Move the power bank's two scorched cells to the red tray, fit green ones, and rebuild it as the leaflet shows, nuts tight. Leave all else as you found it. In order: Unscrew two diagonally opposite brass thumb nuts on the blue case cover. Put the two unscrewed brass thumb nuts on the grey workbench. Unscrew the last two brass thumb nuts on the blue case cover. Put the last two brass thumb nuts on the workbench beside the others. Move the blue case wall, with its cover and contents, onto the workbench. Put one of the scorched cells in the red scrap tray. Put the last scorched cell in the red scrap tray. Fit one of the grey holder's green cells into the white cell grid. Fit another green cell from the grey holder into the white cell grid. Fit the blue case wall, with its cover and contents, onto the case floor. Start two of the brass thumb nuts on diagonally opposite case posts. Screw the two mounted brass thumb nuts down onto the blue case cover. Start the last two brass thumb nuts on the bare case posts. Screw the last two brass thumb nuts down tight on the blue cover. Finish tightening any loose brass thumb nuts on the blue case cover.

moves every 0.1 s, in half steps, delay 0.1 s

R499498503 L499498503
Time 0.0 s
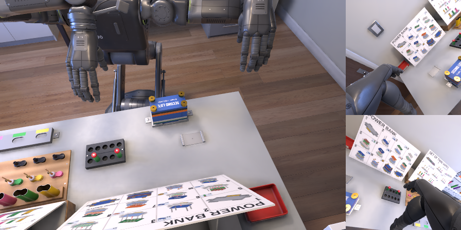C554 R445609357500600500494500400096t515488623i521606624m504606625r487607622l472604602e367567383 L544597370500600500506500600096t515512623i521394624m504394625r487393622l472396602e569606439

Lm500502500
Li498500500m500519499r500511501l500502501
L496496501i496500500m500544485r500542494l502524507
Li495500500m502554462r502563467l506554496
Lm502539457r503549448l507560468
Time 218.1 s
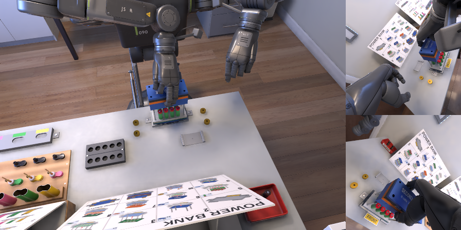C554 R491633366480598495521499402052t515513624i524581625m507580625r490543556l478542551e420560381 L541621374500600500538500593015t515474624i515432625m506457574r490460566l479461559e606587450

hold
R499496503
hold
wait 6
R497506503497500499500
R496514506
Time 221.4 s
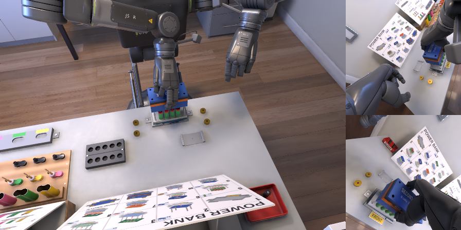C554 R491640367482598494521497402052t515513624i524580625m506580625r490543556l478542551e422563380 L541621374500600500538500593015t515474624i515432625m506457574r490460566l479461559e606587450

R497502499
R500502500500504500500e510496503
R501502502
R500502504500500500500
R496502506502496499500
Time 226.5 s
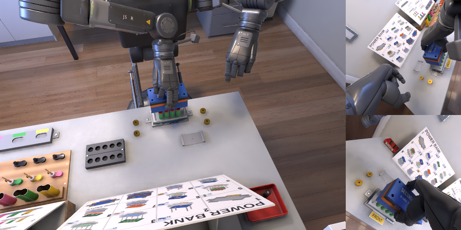C554 R491640367483598494522498403052t516513624i524580625m506580625r490543556l478542551e421563379 L541621374500600500538500593015t515474624i515432625m506457574r490460566l479461559e606587450

hold
R498498501500500500500
hold
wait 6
R499508503
R499520503e512506497
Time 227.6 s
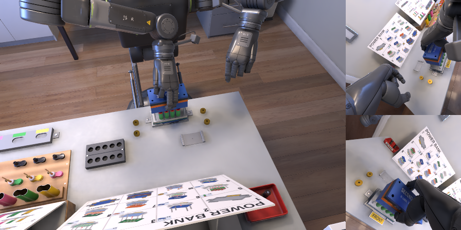C554 R491640367483598495522498403052t515513624i524580625m506580625r490543556l478542551e421563379 L541621374500600500538500593015t515474624i515432625m506457574r490460566l479461559e605587450

R498526501
R498522501
R498514501500498500500
R497506499
R500502500
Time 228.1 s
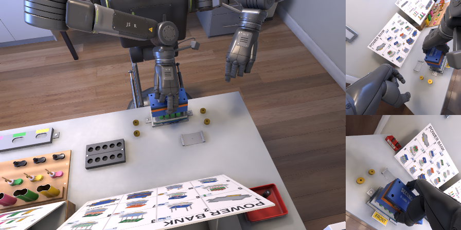C554 R491646367483598495523499403052t515513624i524580625m506580625r490543556l478542551e423566378 L541621374500600500538500593015t515474624i515432625m506457574r490460566l479461559e605587450

R501500502499502498500
R500498504
R498498505500502500500
R497498503500498500500
R496498501500496500500
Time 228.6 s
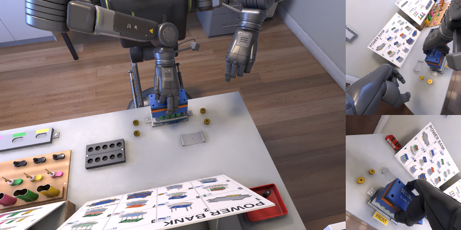C554 R491647367483598495521499402052t515513624i524580625m506580625r490543556l478542551e423566377 L541621374500600500538500593015t515474624i515432625m506457574r490460566l479461559e605587450

R496498500
R498498501500500500500
hold
hold
R499498503
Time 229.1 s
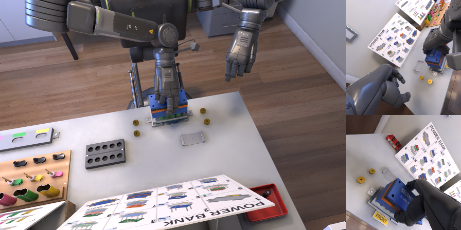C554 R491648367483598495522499402052t515513624i524580625m506580625r490543556l478542551e423567377 L541621374500600500538500593015t515474624i515432625m506457574r490460566l479461559e606587450

hold
R498498501
R498498501
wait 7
R499502503
R499508503
R498510501
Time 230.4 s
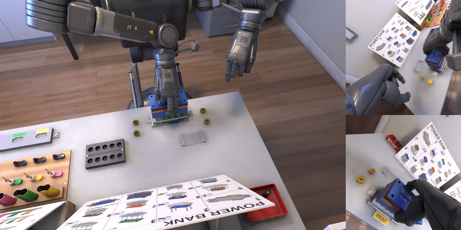C554 R491648367483598495522499402052t515513624i524580625m506580625r490543556l478542551e423567377 L541621374500600500538500593015t515474624i515432625m506457574r490460566l479461559e605587450

R498510501
hold
hold
hold
hold
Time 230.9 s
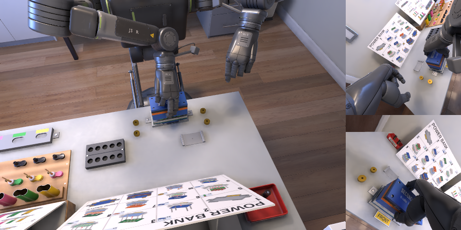C554 R491651367483598495522499402052t515513624i524580625m506580625r490543556l478542551e424568376 L541621374500600500538500593015t515474624i515432625m506457574r490460566l479461559e605587450

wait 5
R499502503
R499508503
R499512503
R498512501
hold
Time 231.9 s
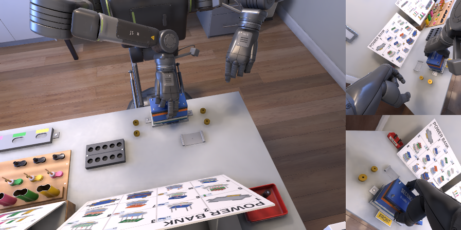C554 R491653367483598495522499402052t515513624i524580625m506580625r490543556l478542551e425570376 L541621374500600500538500593015t515474624i515432625m506457574r490460566l479461559e605587450

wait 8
R499500503t500515498i500493499m500493499
Rt499500500i500499500m500499500
Rt500499500i500501500m500501500
Rt500499500i500502500m500501500
R496498501t500499500i500502500m500502500
R496498501t500498500i500503500m500503500
Rt500493500i500506500m500507500r500498504l500499503
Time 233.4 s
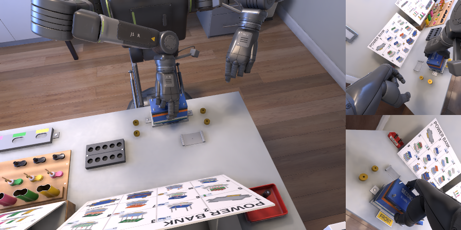C554 R491654367483598495522499403057t515510624i524583625m506582625r490543556l478542551e425570375 L541621374500600500538500593015t515474624i515432625m506457574r490460566l479461559e605587450

Rt500495500i500504500m500505500
Rt500498500m500502500r500498507l501498506
Rr500499506l500499504
Rm500499500r500500506l500500503
R498496501r500500505l500500502
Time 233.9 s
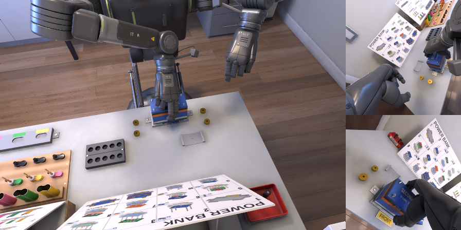C554 R491654367483598495522499403067t515506624i524587625m506588625r490540563l478539556e425570375 L541621374500600500538500593015t515474624i515432625m506457574r490460566l479461559e605587450

Rr500500505
R498496501l501500501
R499484503r500500499l501500501e499486507
R499464503
R499444503t501501500
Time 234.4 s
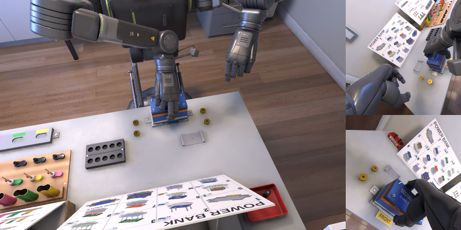C554 R491653367483598495522499403066t514506624i524587625m506587625r490540568l479540559e425569376 L541621374500600500538500593015t515474624i515432625m506457574r490460566l479461559e606587450

R496434501r500500499
R484434498502488495500
R462438492507468484500e382492511
R449450490510456477500e349516511
R449466490511458478500e361530515
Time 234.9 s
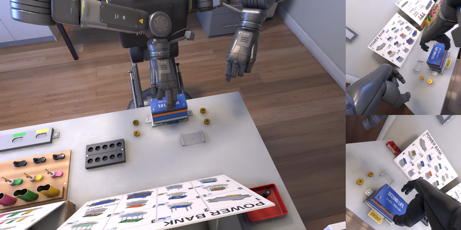C554 R488637366488599496532500405066t515507624i524587625m506587625r490540567l479540559e411563380 L541621374500600500538500593015t515474624i515432625m506457574r490460566l479461559e605588450

R465482494507470484500
R487492499503484492500
hold
R501498502
hold
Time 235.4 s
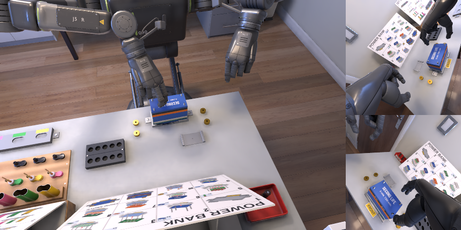C554 R482633365501600499553499415066t515507624i524587625m506587625r490540567l479540559e390569382 L541621374500600500538500593015t515474624i515432625m506457574r490460566l479461559e606588450

Rt500499500m500499500
Rt500496501i498505501m499487496
Rt500489500i495512500m498466480
Rt500485499i493515498m499461462
Rt500486498i494512497m501474460
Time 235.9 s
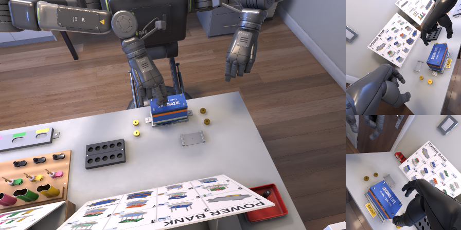C554 R482633365501600500553499415065t515501625i522594626m505569618r490540567l479540559e390569382 L541621374500600500538500593015t515474624i515432625m506457574r490460566l479461559e606588450

Ri496506498
Rm501497490
Rm501499494
Rm500500495
R496498501500498500500t500502501i500493502m500501497 L496498501500502500500t500501500i500499500
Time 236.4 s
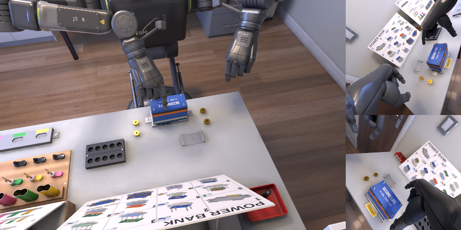C554 R482633365501600500553499415072t515487623i515605623m506543577r490540567l479540559e390569382 L541621374500600500538500593015t515474624i515432625m506457574r490460566l479461559e606588450

R480500497500480500500t500508502i500485502 L485510489500516500500
R460502492500456500500t500512501i500483501 L470522473500534500500e492498469
R444504488500440500500t500513501i500487500 L457530463500546500500e486498454
R439502488500434500500i500488500 L454532460500550500500
R439506488500432500500i500487500 L458538459498550501500
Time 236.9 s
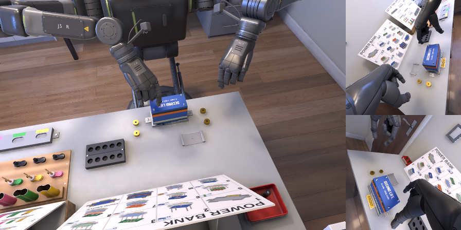C554 R475633364500600500573500432052t515499626i515587625m506544574r490540567l479540559e378575385 L536625370500600500556500583016t515475624i515431625m506457574r490460566l479461559e604587444

R441514487500430500500t500504498i500488500 L461544462498548501500
R446524489500436500500t500508499i500490500 L467550470498540501500
R461534494500454500500t500510500i500495500 L477548481498528501500
R480538499500474500500t500512500i500496500e488524503 L489544489500516500500
R492538501498488501500t500511500 L497540497
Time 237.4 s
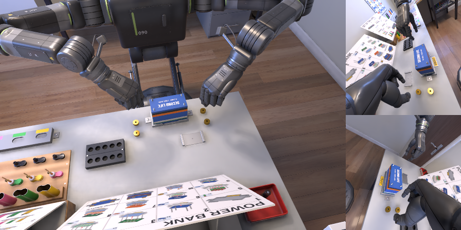C554 R461639360500600500598500480032t515510624i515571625m506544574r490540567l479540559e364590390 L526637360500600500583500556016t515475624i515431625m506457574r490460566l479461559e599593430

R498536501t500511500 L498538501498502501500
R501536502t500503499i500494499r500500499 L499538503
R501534502t499500500i499500500 L501534502
R499534503t500501500i500499500 L501534502
R499532503t501512498i501491498m500500498r500500498l500500499 L499534503e499506496
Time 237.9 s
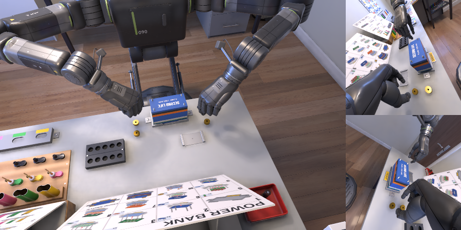C554 R460649360500600500599500486018t515522624i515566625m506544574r490540566l479540559e364594389 L526648360500600500585500553016t515475624i515431625m506457574r490460566l479461559e599597429

R501530502t500503500i500501500m500499500r500500501l500500501 L499532503
R501526502m500500501r500500501 L499526503
Rm500500501r500500501 L501514502
R499502503
hold
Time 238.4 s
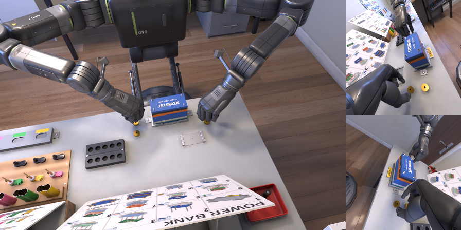C554 R460656360500600500599500486015t515525624i515568625m506543574r490540566l479539560e364597388 L526656360500600500585500553016t515475624i515431625m506457574r490460566l479461559e599599428

hold
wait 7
R501498502
R503498501
hold
hold
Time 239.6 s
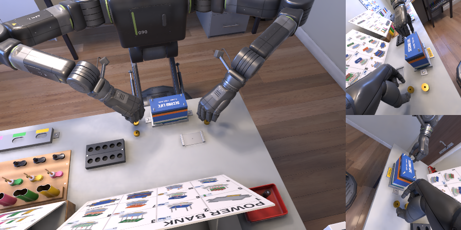C554 R460656360500600500599500486016t515525624i515568625m506544574r490540566l479540560e364597388 L526656360500600500585501553016t515475624i515431625m506457574r490460566l479461559e599599428

R499498503
L498500501
R501512502 L498512501
R504528499e508504493 L497530499
R504536499 L497538499
R502530499 L500532500
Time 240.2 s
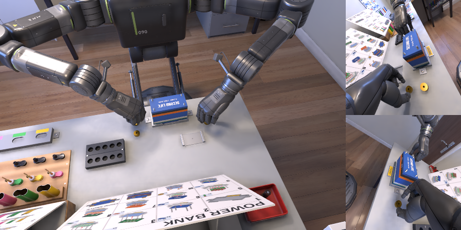C554 R461660360500600500599500486016t515525624i515568625m506544574r490540566l479540560e365597388 L525660359500600500585500553016t515475624i515431625m506457574r490460566l479461559e598601428

R500520500 L501520502
hold
hold
hold
R499498503t500505500i500497500 Lt500496500i500505500
Ri500496500 Lt500495500
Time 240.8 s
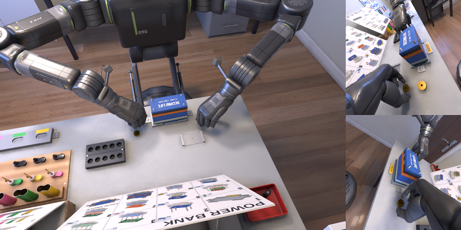C554 R461664360500600500599500486016t515525624i515568625m506544574r490540566l479540560e365599387 L525664359500600500585501553016t515475624i515431625m506457574r490460566l479461559e598603427

Rt500505500i500496500 L501500502i500505500
Rt500504500i500496500 Lt500496500i501505500
Rt500504500i500496500 Lt500496500i501505500
Rt500499500i500497500 Lt500499500i500503500
Rt501507498i501493498m500500499r500500499l500500499 L499498503t501491497i501511496m500500499r500500499l500500499
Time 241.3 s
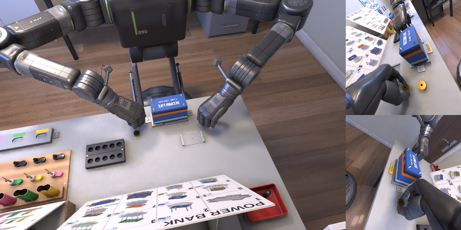C554 R461664360500600500599500486008t515531625i515563626m506543574r490540566l479540560e365599387 L525664359500600500585501553008t515470625i516437626m506457574r490460566l479461559e598603427

Rt501515495i502485495m500500497r500500497l500500497 Lt502482494i503519493m500500497r500500497l500500497
Rt502523492i503479492l501500497 Lt502478492i504522491
Rm500500497r500500497 Li504520492m500500497r500500497l501500497
Rt503522492i504479492m500500497r500500497l501501498 Lt502478492i504521491m500500497r500500497
R501498502m500500497r500500497l501500498 Lm500500497l500500498
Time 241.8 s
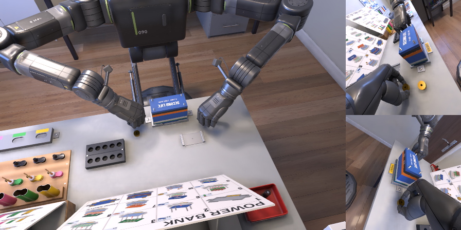C554 R461664360500600500599500486005t515532624i515561625m506544571r490540563l479540557e365599387 L525664359500600500585501553006t515468624i517439625m507457570r490460562l479460556e598603427

R501500502t502522492m500500497r500500497l500500498 Lm500500497r500500497l500500498
Rm500500497r500500497l500500498 L501500502
Lt503478492m500500497r500499497l500499498
Rt503522492m500500497r500501497l500501498
R499496503 L501494502m500500497l500499498
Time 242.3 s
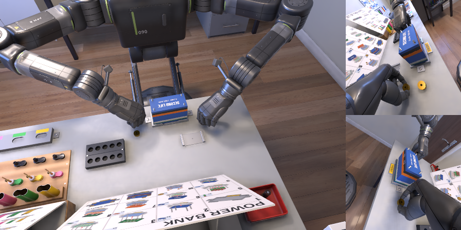C554 R461664360500600500599500486005t514532624i517562625m507544566r490540559l479540553e365599387 L525664359500600500585501553006t515469624i517439625m507457566r490460558l479460553e598603427

R499482503 L501484502m500499498r500499499
R501460502t504521492m500501498r500501499l500501499 L499466503
R501434502 L499448503
R499418503e497470508 L499434503t504478492m500499499r499499499l500499499
R498406501r499501499l500500499e499462509 L499424503e496466500
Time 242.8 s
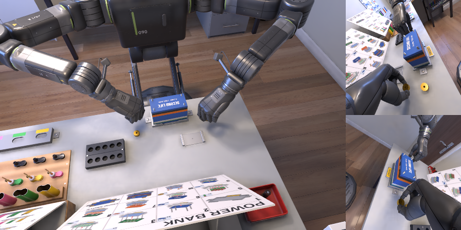C554 R461654360500600500599500486006t515533624i517562625m507545563r490541557l478542552e365597388 L525656359500600499585501553006t515469624i517439625m507456563r490459557l478459551e599601428

R503406503500490500500e505468502 L498416501
R515414511500468500500e521478487 L496412501500496500500
R526434517502444499500e536486472 L485422506502484499500
R534460521502426499500 L465442510502460499500
R538484524501418502500 L450464514500440500500
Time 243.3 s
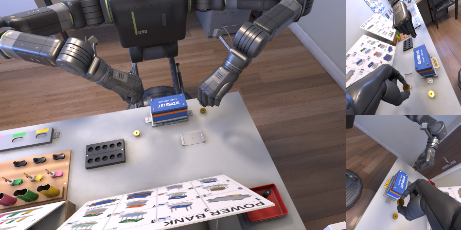C554 R465633362501600500599499514006t515533624i517562625m507545563r490542556l478542551e368589386 L523636360500600500580500560007t517469624i517439625m507455563r490458556l478458551e598591429

R538498526500418500500 L441484515500432500500
R536498524500420500500e580514453 L441494515500432500500
R533500523500422500500e582508458 L444498516500434500500
R532498521500428500500e581506465 L450498514500438500500
R524498516500448500500e562504477 L461496511498452501500
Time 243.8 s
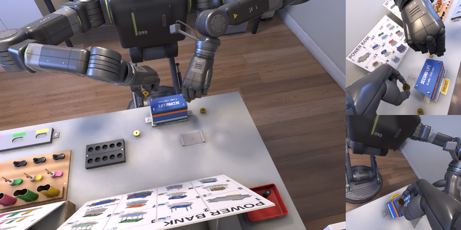C554 R474633368500600500565500576006t515533624i517562625m507545563r490542556l478542551e387592374 L509633363500600500533500594007t517469624i517439625m507455563r490458556l478458551e589578423

R513498512500470500500t504521493i502478491r500501500e539498489 L475496508498472501500
R505498507500486500500e517500495 L489498504500488500500
hold
R500500500
L499498503
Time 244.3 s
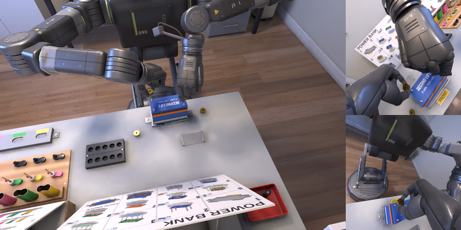C554 R477633370500600501547499588006t518532624i515562625m507545563r490543556l478542551e397593371 L505633364500600500515500599007t517469624i517439625m507455563r490458556l478458551e582572418

hold
hold
hold
Rt500521492
L501498502500498500500
hold
